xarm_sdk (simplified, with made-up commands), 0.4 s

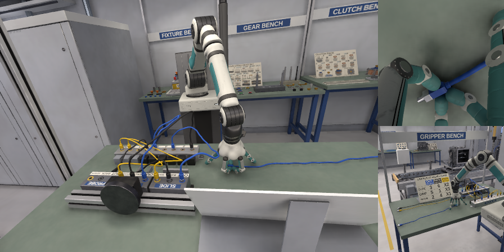R 559 155 2, -15 0 -99, 99 1 -15, 13, tips 0 -15 132, 98 -32 141, 8 12 132, -8 12 132, -101 -33 139. Base. Camera 1152 87 473, -90 -14 -41, -10 99 -11
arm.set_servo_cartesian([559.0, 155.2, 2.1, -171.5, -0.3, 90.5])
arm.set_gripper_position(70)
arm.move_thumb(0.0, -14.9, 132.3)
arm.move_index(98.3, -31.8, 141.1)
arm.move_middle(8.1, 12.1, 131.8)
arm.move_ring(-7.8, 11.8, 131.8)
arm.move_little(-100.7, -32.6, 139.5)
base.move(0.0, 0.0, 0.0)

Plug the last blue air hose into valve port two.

arm.set_servo_cartesian([559.0, 155.0, 1.5, -171.5, -0.2, 90.5])
arm.set_gripper_position(89)
arm.move_thumb(0.0, -17.0, 131.4)
arm.move_index(99.6, -31.9, 140.9)
arm.move_middle(9.2, 13.3, 132.1)
arm.move_ring(-8.9, 13.0, 131.8)
arm.move_little(-103.1, -33.3, 137.8)
